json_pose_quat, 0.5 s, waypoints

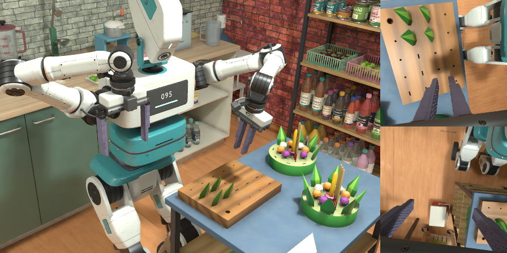R 303 -277 1107, 0 0 -100, 0 100 0, 128. L 408 116 999, -22 0 -97, -97 -4 22, 22. Base. Camera 1262 -897 1752, -66 60 -46, 66 75 3
{"right": {"position": [0.303, -0.277, 1.107], "rotation": [0.000, 0.000, 1.000, -0.001], "gripper": 0.128}, "left": {"position": [0.408, 0.116, 0.999], "rotation": [0.078, 0.715, -0.690, -0.080], "gripper": 0.022}, "base": [0.000, 0.000, 0.000]}

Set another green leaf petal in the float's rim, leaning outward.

{"right": {"rotation": [0.000, 0.000, 1.000, 0.000]}, "left": {"position": [0.482, 0.014, 0.978], "rotation": [0.094, 0.725, -0.676, -0.088]}}
